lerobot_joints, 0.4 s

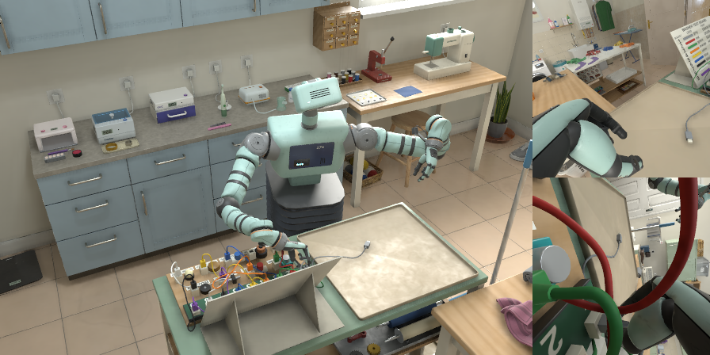R joints 64 41 -23 73 119 -85 -65, 647 -139 66, 50 27 -82, -27 95 15, 4, tips 11 29 103, 13 54 105, 5 38 52. L joints 27 76 31 118 132 -109 82, 431 334 242, 0 -51 -86, -100 0 0, 16, tips 13 -19 105, 12 -59 105, 5 -36 62. Torso joints 183. Base. Camera 1960 -446 1320, -83 11 -55, 15 99 -2
{"right_j1.pos": 63.6, "right_j2.pos": 41.0, "right_j3.pos": -23.1, "right_j4.pos": 73.4, "right_j5.pos": 119.0, "right_j6.pos": -84.8, "right_j7.pos": -64.9, "right_grip.pos": 5, "right_thumb_x.pos": 10.9, "right_thumb_y.pos": 29.0, "right_thumb_z.pos": 103.3, "right_index_x.pos": 12.7, "right_index_y.pos": 54.0, "right_index_z.pos": 105.5, "right_middle_x.pos": 5.3, "right_middle_y.pos": 37.7, "right_middle_z.pos": 52.4, "left_j1.pos": 26.7, "left_j2.pos": 75.8, "left_j3.pos": 31.1, "left_j4.pos": 117.8, "left_j5.pos": 131.7, "left_j6.pos": -109.0, "left_j7.pos": 81.8, "left_grip.pos": 20, "left_thumb_x.pos": 12.7, "left_thumb_y.pos": -19.4, "left_thumb_z.pos": 104.7, "left_index_x.pos": 12.5, "left_index_y.pos": -59.4, "left_index_z.pos": 105.4, "left_middle_x.pos": 5.1, "left_middle_y.pos": -36.2, "left_middle_z.pos": 62.0, "t1.pos": 182.8, "forward.pos": 0.0, "left.pos": 0.0, "turn_left.pos": 0.0}

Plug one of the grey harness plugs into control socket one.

{"right_j1.pos": 63.6, "right_j2.pos": 41.1, "right_j3.pos": -23.0, "right_j4.pos": 73.4, "right_j5.pos": 119.2, "right_j6.pos": -84.9, "right_j7.pos": -64.8, "right_grip.pos": 5, "right_thumb_x.pos": 11.8, "right_thumb_y.pos": 27.5, "right_thumb_z.pos": 104.0, "right_index_x.pos": 12.7, "right_index_y.pos": 53.0, "right_index_z.pos": 105.0, "right_middle_x.pos": 5.3, "right_middle_y.pos": 37.7, "right_middle_z.pos": 52.4, "left_j1.pos": 26.5, "left_j2.pos": 75.8, "left_j3.pos": 31.3, "left_j4.pos": 118.0, "left_j5.pos": 131.8, "left_j6.pos": -109.0, "left_j7.pos": 81.9, "left_grip.pos": 20, "left_thumb_x.pos": 12.8, "left_thumb_y.pos": -19.3, "left_thumb_z.pos": 104.7, "left_index_x.pos": 12.4, "left_index_y.pos": -59.1, "left_index_z.pos": 105.6, "left_middle_x.pos": 4.9, "left_middle_y.pos": -36.5, "left_middle_z.pos": 62.1, "t1.pos": 183.1, "forward.pos": 0.0, "left.pos": 0.0, "turn_left.pos": 0.0}
